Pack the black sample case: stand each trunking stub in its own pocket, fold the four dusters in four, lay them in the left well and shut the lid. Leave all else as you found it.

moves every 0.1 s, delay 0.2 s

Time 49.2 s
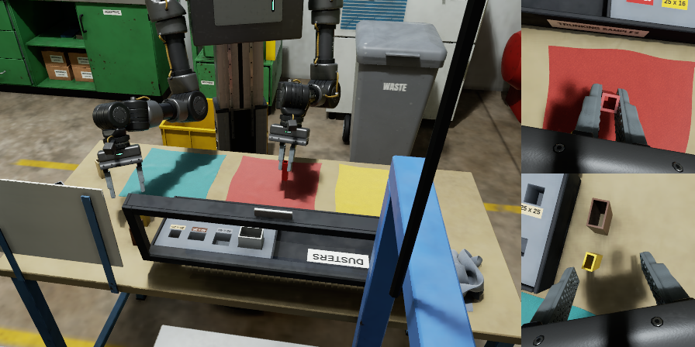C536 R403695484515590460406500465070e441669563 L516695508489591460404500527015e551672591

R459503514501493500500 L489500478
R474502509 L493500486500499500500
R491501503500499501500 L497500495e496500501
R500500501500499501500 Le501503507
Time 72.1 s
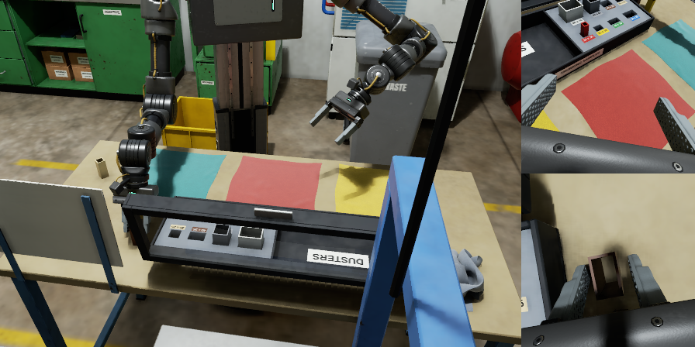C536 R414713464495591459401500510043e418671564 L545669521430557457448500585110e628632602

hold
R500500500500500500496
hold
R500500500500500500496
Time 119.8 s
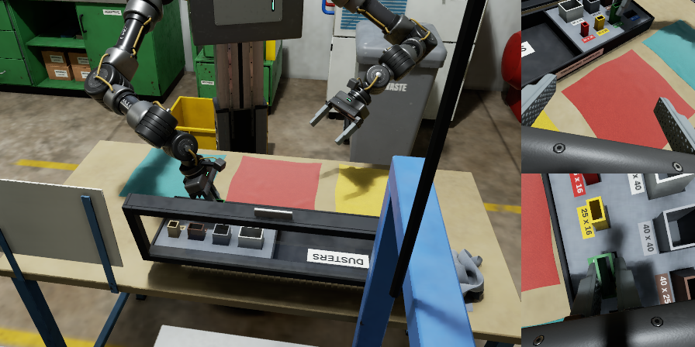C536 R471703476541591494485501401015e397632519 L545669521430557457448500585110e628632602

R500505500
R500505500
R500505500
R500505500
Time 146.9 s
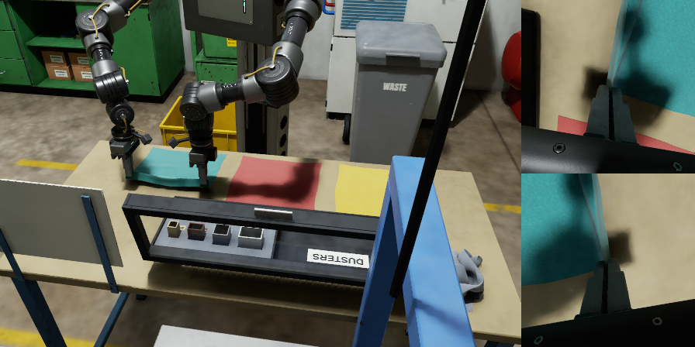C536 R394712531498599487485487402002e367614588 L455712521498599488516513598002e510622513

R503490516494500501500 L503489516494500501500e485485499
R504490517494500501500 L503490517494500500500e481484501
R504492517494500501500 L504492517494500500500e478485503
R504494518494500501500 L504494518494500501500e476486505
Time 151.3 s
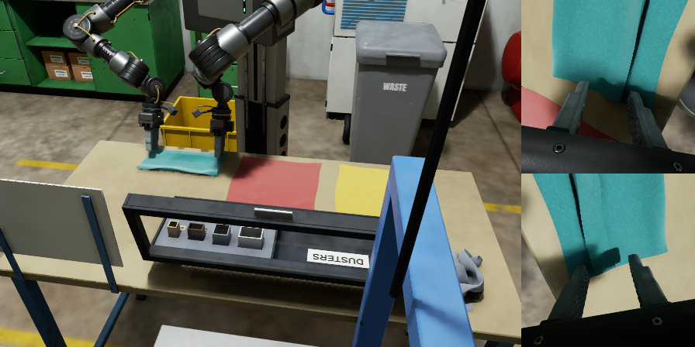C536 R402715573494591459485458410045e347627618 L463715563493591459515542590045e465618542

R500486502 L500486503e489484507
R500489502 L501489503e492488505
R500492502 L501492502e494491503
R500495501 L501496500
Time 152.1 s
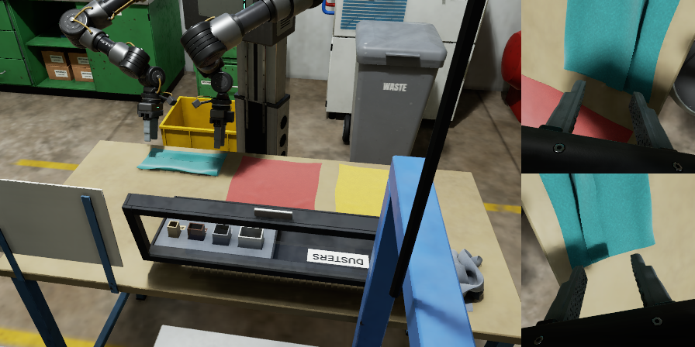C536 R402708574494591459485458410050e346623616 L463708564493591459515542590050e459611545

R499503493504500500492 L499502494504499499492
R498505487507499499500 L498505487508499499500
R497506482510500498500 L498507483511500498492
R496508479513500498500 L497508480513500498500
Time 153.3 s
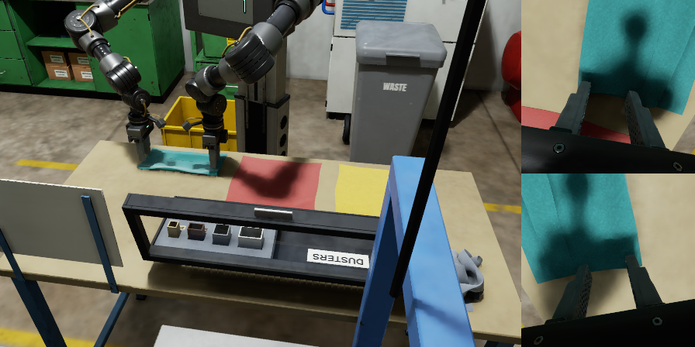C536 R399717557500600497484497401039e360619596 L461717547500600497515503599040e495610514

R499509499501500500500 L500509499
R500506500 L500507500
R500504500 L500505500
R500502500
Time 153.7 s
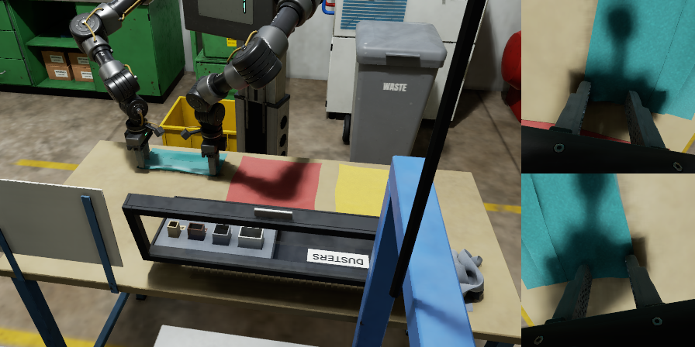C536 R399720556500600500485501401039e363621594 L460721546500600501515499599040e497613514

hold
hold
hold
R500501500 L500501500
R500502500 L500502500
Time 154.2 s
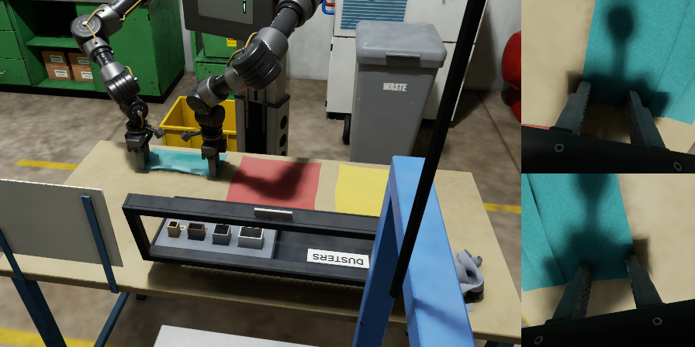C536 R399721556500600500485500401039e363621594 L460721546500600501515499599040e497613514

R500503500 L500503500
R500503500 L500502500
R500503500 L500503500
hold
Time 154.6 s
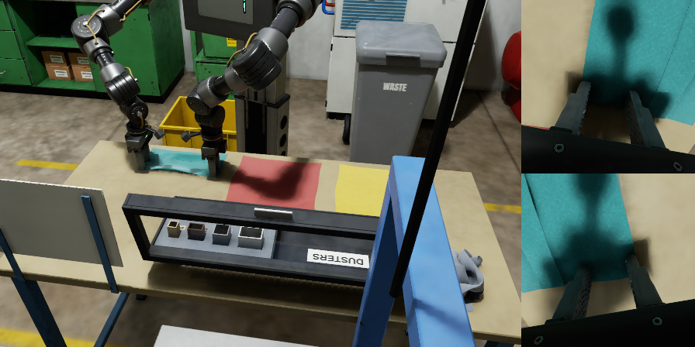C536 R399722556500600500485500401039e363622595 L460722546500600501515499599040e497614515

hold
R500503500500500500497 L500502500500500500496
R500503501 L500502501
R500503502500500500493 L500503502500500500492
R500503503 L500502503
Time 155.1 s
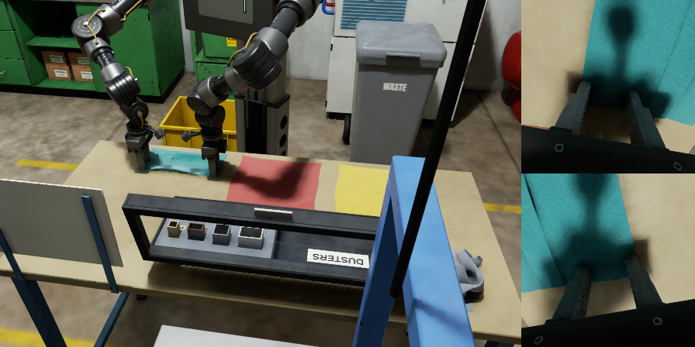C536 R399722556500600500485500401036e363622594 L460722546500600500515500599039e497614515

R500502503500500500496 L501502503501500500496
R500503504
R500503503500500500496 L501503503500500500496
R500503504 L501502503
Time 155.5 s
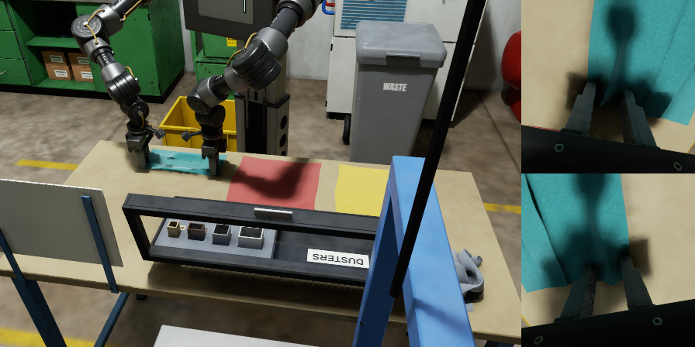C536 R399722557500600500485500401028e363622595 L460722547500600501516499599028e497614515

R500502504501500500496 L501502503500500499496
R500503504 L501502503
R501503503500500500496 L501503503501500500496
L501503503
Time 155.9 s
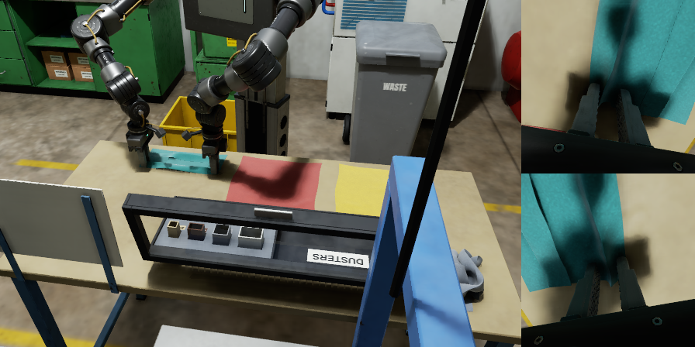C536 R399722558500600500485500401020e363622595 L460722548500600500516500599020e496614515

R501503503500500499496 L501502503500500500496
R500503503 L501502503
R500503504500500500494 L501502503500500499494
R500502505501500500494 L501503504501500500494
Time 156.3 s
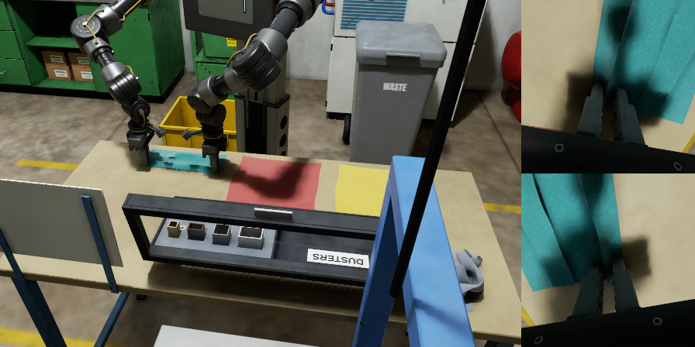C536 R400722559501600500485500401012e362622596 L461722549500600500516500599013e496615515

R500503506501500500495 L502503505
L502503503500500500500
L501502502
hold
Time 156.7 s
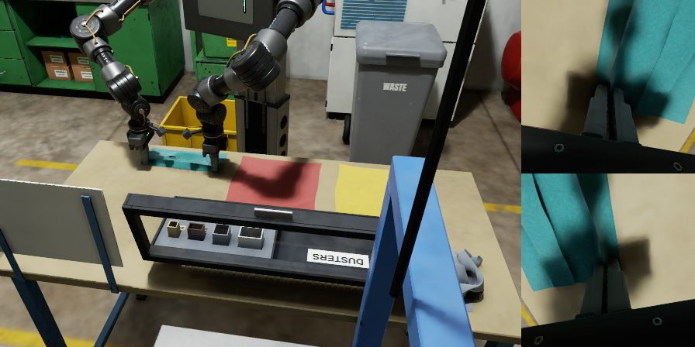C536 R400722560500600500485500401002e361622597 L461722550499600500516500599005e496615515

R500502501 L501503501
hold
hold
hold
R499499501498500500500 L501499500499500500500
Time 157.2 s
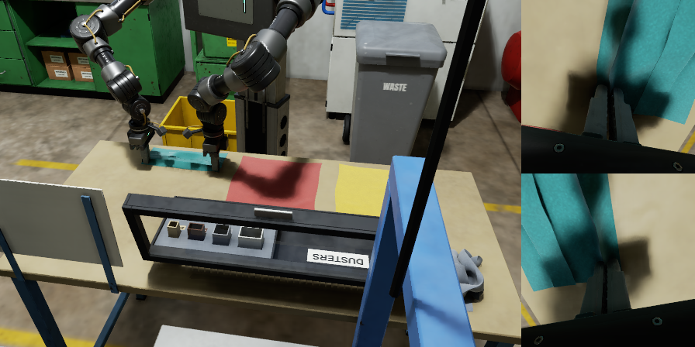C536 R400722560500600500485500401002e361622597 L461722550500600500516500599005e496615515

R499495501496500501500 L501495500496500500500
R499488500492501501500 L500488500493500501495
R499481499489501502500 L499482501490500501500
R499478500488500502500 L499478501488500501500
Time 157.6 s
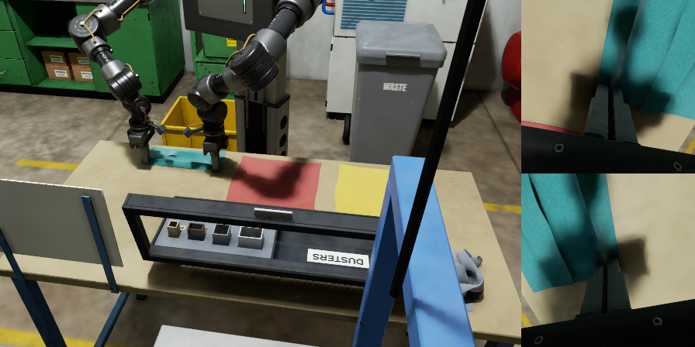C536 R400719560499600494484494401002e359622599 L461719550499600495516505599003e494614516

R500477500487500502500 L500477501487500501500
R499477500487500502500 L500477499487500502500
R499476499487500502500 L500477498487500502500e468484517
R500476498487500502500 L500476498486500502500e459478524
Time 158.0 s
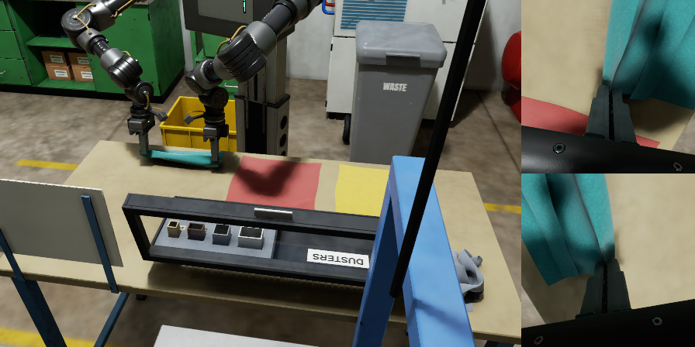C536 R399709560496597474484474405002e352618604 L461709550496597476515525596002e485609520

R501476499487500502500 L500476499486500502500e454475532
R500477500488500503500 L499476500487500501500e455474536
R499479500488500502500 L500478500488499501500e460478537
R500484499491500502500 L500483499491499501500e471484531
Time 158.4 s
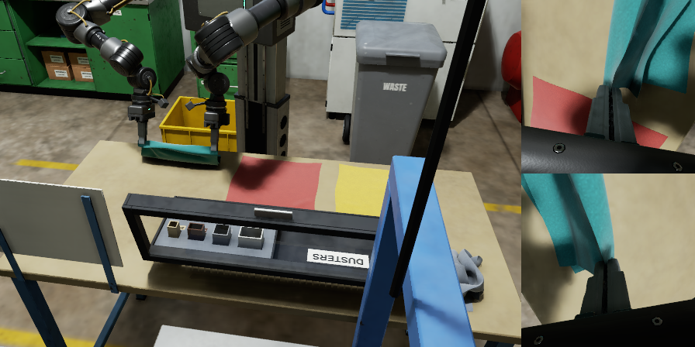C536 R399699560493590458486457411002e348615608 L461699550494591458515542589002e468599531

R501489499494500501500 L500489498494500501500e483491520
R501494498 L500495498497500500500e493498510
hold
hold
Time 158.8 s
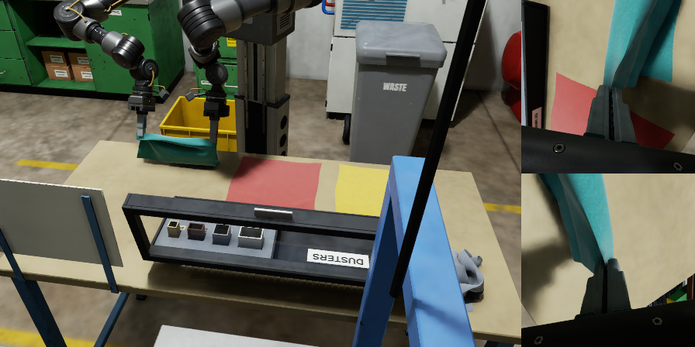C536 R399695559492587451486450414002e346615610 L461695549493587451514549586002e460594539

hold
hold
hold
hold
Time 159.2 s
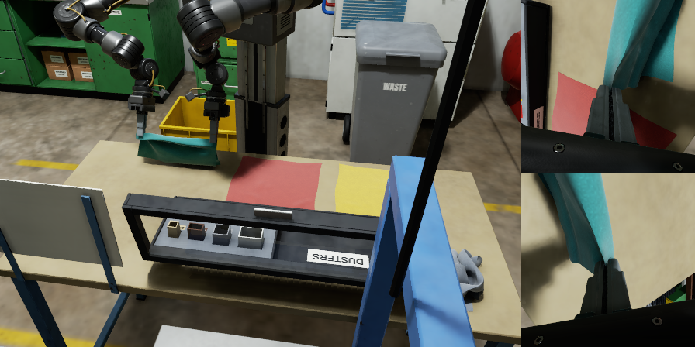C536 R399695559492587451486450414002e346615610 L460695549493587451514549586002e460595539

hold
hold
hold
hold
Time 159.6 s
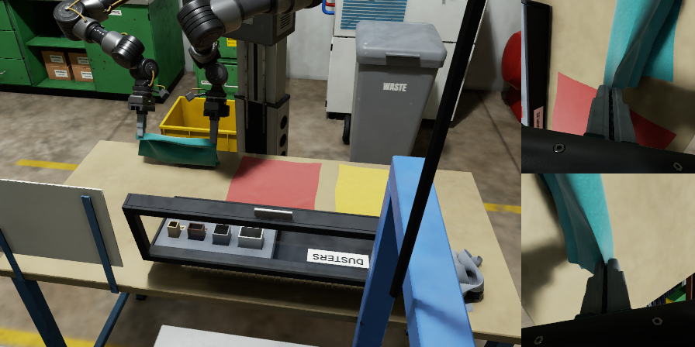C536 R399695559492587451486450414002e346615610 L461695549493587451514549586002e460595539

hold
hold
R500500500
hold
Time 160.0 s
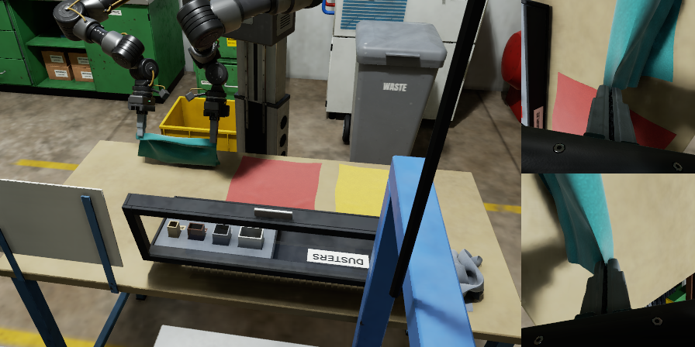C536 R399695559492587451486450414002e346615610 L461695549493587451514549586002e460595539

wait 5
R500503498501500500500 L500503498501500500500
R499507495502500500500 L500507495502500500500
R499512491504500499500 L499512492504500500500
R499515489506500499500 L499515489506500499500
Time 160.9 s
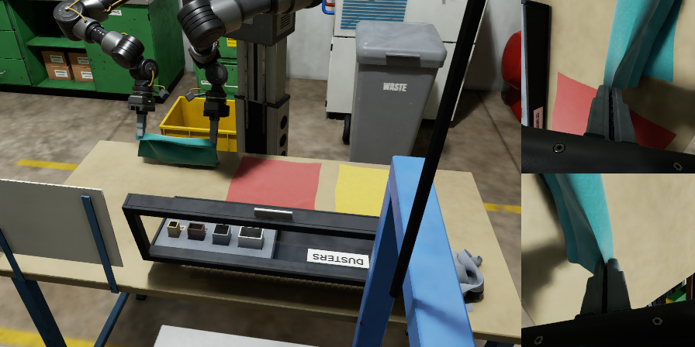C536 R399696559492588452486452414002e346615610 L460696549493588452514548587002e461595537

R499515487507500499500 L499516487507500499500
R499514487507500499500 L499515487508500499500
R498514487508500499500 L498514487509500499500e535507471
R498513487508500498500 L497513487509500499500e540514471
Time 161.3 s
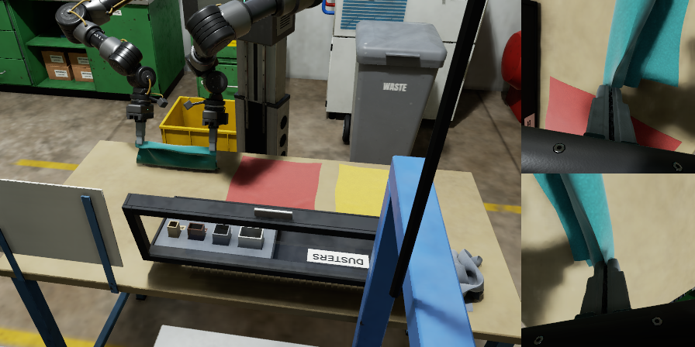C536 R398701554493591459485459410002e349617606 L460702544495591459514541590002e472597527

R497513486509500498500 L498513486509500499500e541518475
R498513486509500499500 L498513486509500499500e539518479
R498512486509500499500 L498512486509500499500
R498512487509500499500 L498512486509500499500
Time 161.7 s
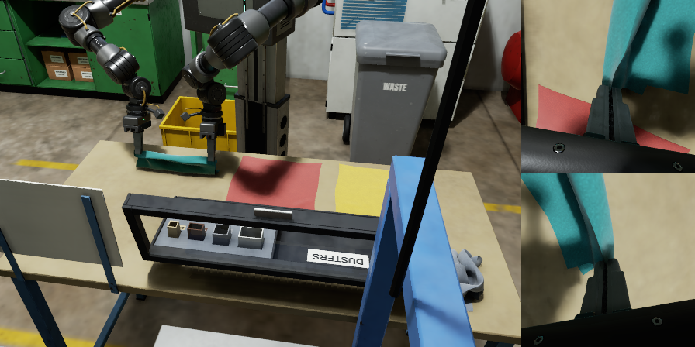C536 R397707548495596471485471406002e355617601 L459707539497596471515529595002e488604517

R497511488509500498500 L498511488510500499500
R498511488510500498500 L498511489510500499500
R498511488510500499500 L498510488510500499500
R498510488510500499500 L498510488510500499500
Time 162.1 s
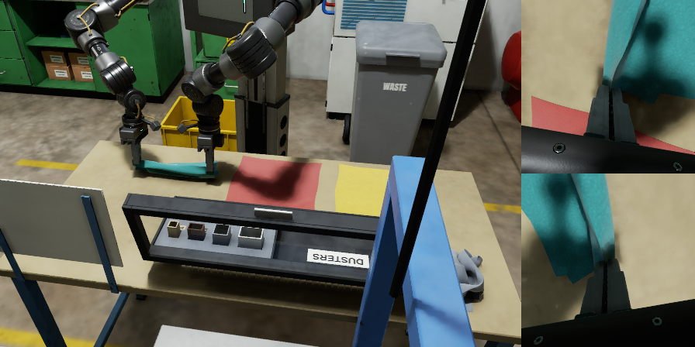C536 R396712543498599484484484403002e362618594 L458712533499599485515515598002e497606512

R499510489509500499500 L499510489509500499500
R499509492507500499500 L499511492507500499500
R500509496 L499510496504500499500
R499509499501500500500 L499508499
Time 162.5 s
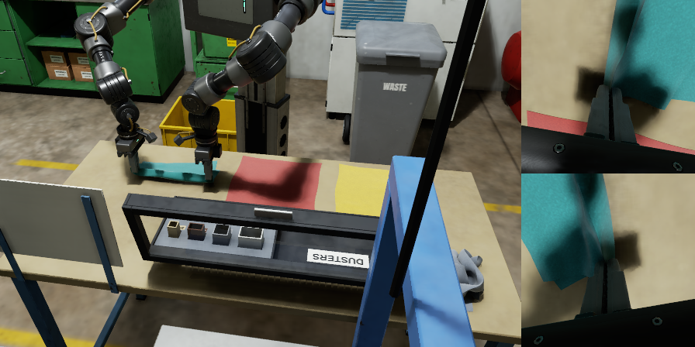C536 R396717538500600499484499401002e372619586 L457718528500600499516501599002e501608511

R500508501 L500507500
R500505501 L500505501
L501504500
R500501499
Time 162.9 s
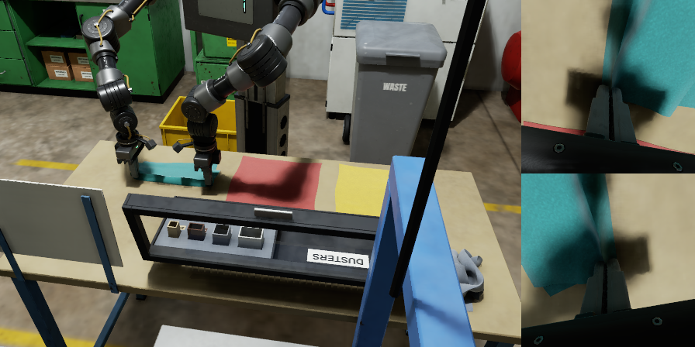C536 R396720538500600500484500401002e375621586 L457720527501600500516500599002e500610512

hold
hold
hold
hold
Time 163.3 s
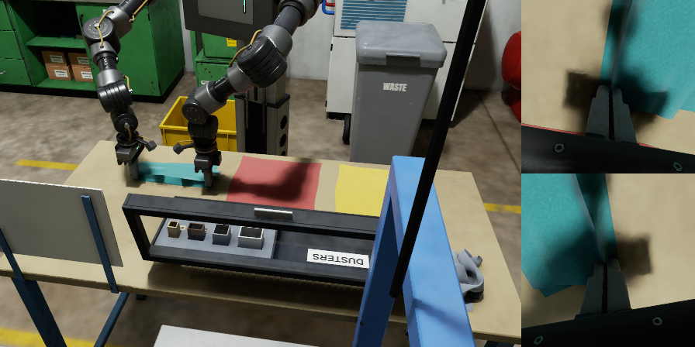C536 R396721537500600500484500401002e375621586 L457721527501600500516500599002e500611512

L500500500501500500500
hold
R500501500 L500501500
hold
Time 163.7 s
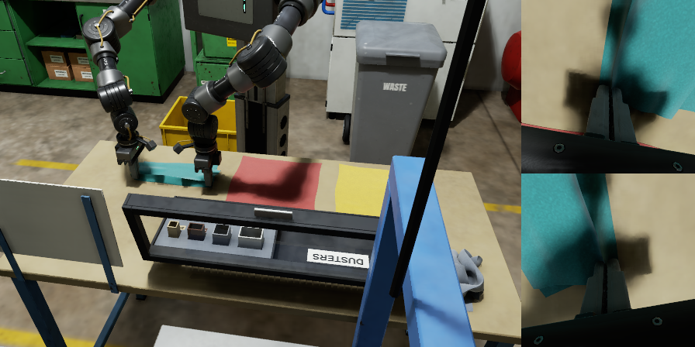C536 R396721537500600500484500401002e375621586 L457721527501600501516499599002e501611512

R500501500 L500502500
R500501501500500500511 L500501501500500500511
R501501503 L501501504
R501501505500500500516 L501500505500500500516
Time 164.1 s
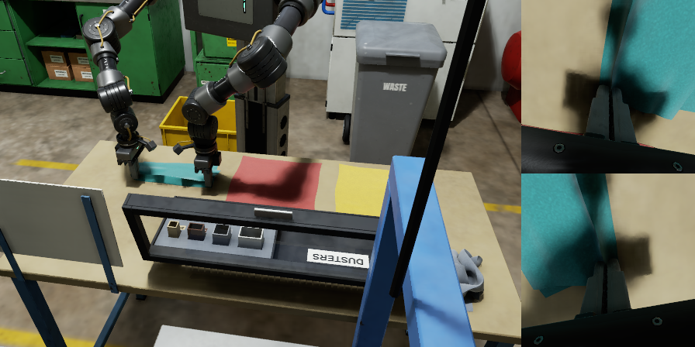C536 R396721537500600500484500401002e375621586 L457721527501600501515499599002e501611512

R501500505 L501500505
R500500504500500500505 L500500504500500500505
R500500504 L500500503
R501501503500500500505 L501501503500500500505
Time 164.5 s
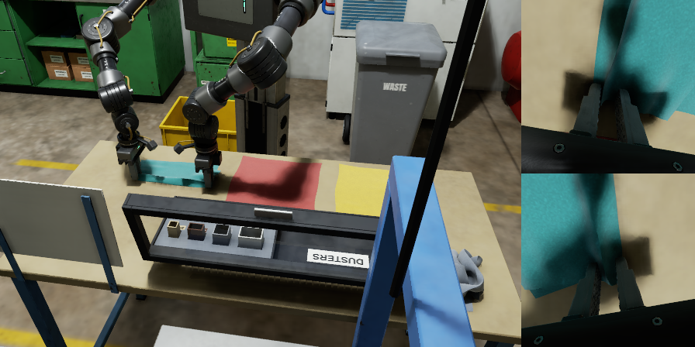C536 R396721539500600500484500401023e374621587 L458721529501600501515499599023e500612512

R501501503 L501501503
R501502503500500500505 L501502503500500500505
R500502504 L500502503
R500502504501500500505 L500501504500500500505
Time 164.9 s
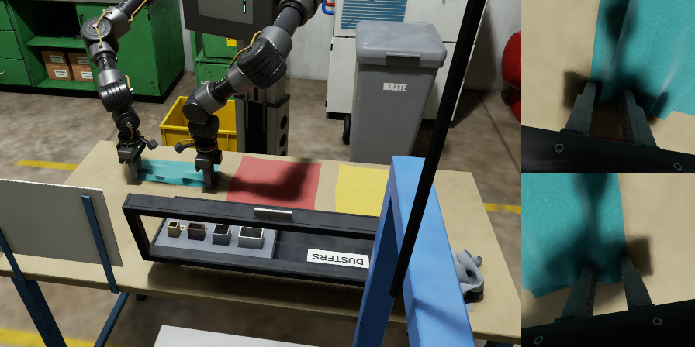C536 R396721540500600500484500401033e373622587 L458722530501600501515499599033e500612513

R500502504 L501501504
R501501503500500500505 L501502504500500500505
R501502503 L501502503
R501502503500500500505 L501501504500500500505
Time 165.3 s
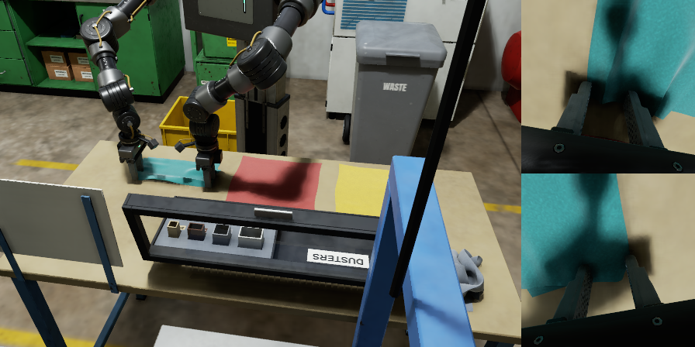C536 R396722542500600500484500401043e372622588 L458722532501600500515500599043e500612513

R500502504 L500501504
R500501504 L500501503
hold
R500502501
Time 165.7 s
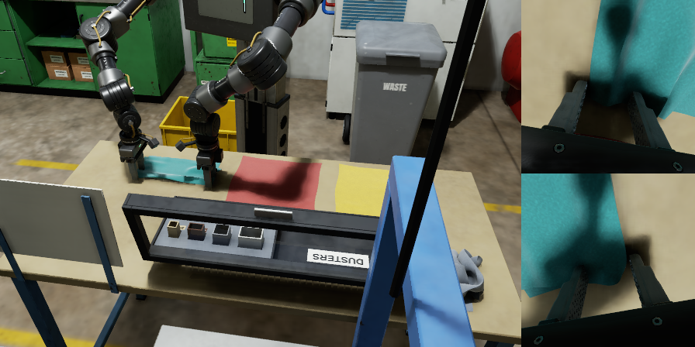C536 R397722543500600500484500401048e371622589 L458722533501600500515499599047e500613513

L500502500
hold
hold
R500499500 L500498500
R500495500 L500495500
